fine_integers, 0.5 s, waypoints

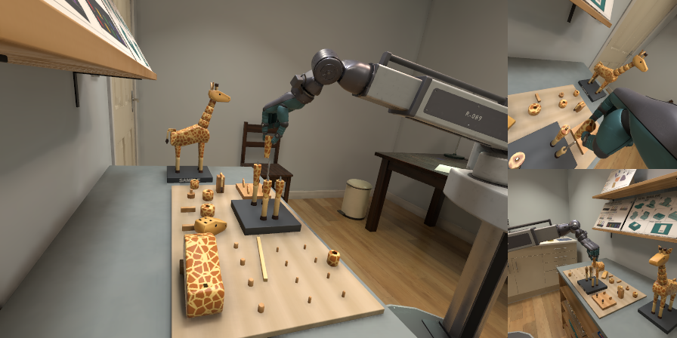R 725 24 236, 9 6 -99, 77 -64 4, 2, tips 15 32 122, 15 65 122, 7 33 76, -8 30 69, -17 31 62. Camera 732 745 354, 4 -96 -28, -99 -7 10
72463,2422,23571,-28253,-13336,-1715,158,1544,3227,12169,1539,6469,12242,672,3301,7575,-771,2959,6908,-1689,3111,6157

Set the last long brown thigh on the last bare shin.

71574,2664,22535,-28144,-13270,-1634,0,1534,3740,12036,1582,5950,12182,663,3325,7598,-792,2967,6739,-1619,3121,6279
